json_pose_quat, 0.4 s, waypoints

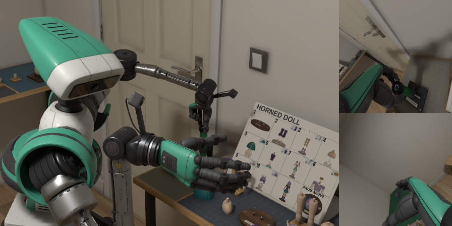R 453 -441 543, 97 24 -3, 24 -97 -5, 96, tips 15 -12 123, 21 106 124, 4 106 125, -13 107 122, -28 104 102. L 482 448 168, 0 0 -100, 10 -99 0, 33, tips 15 -19 124, 24 -67 126, 6 -68 125, -10 -40 66, -22 -39 59. Base. Camera 319 -1278 1003, 2 91 -41, 100 -2 0
{"right": {"position": [0.453, -0.441, 0.543], "rotation": [0.101, -0.714, -0.070, -0.689], "gripper": 0.096, "thumb": [0.015, -0.012, 0.123], "index": [0.021, 0.106, 0.124], "middle": [0.004, 0.106, 0.125], "ring": [-0.013, 0.107, 0.122], "little": [-0.028, 0.104, 0.102]}, "left": {"position": [0.482, 0.448, 0.168], "rotation": [0.000, 0.999, 0.051, 0.002], "gripper": 0.033, "thumb": [0.015, -0.019, 0.124], "index": [0.024, -0.067, 0.126], "middle": [0.006, -0.068, 0.125], "ring": [-0.010, -0.040, 0.066], "little": [-0.022, -0.039, 0.059]}, "base": [0.000, 0.000, 0.000]}

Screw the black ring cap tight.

{"right": {"rotation": [0.101, -0.715, -0.070, -0.688]}, "left": {"position": [0.482, 0.447, 0.168], "rotation": [-0.002, 0.928, -0.374, 0.004], "gripper": 0.014, "thumb": [0.018, -0.053, 0.114], "index": [0.022, -0.050, 0.120], "middle": [0.005, -0.051, 0.119], "ring": [-0.010, -0.040, 0.062], "little": [-0.021, -0.039, 0.056]}}
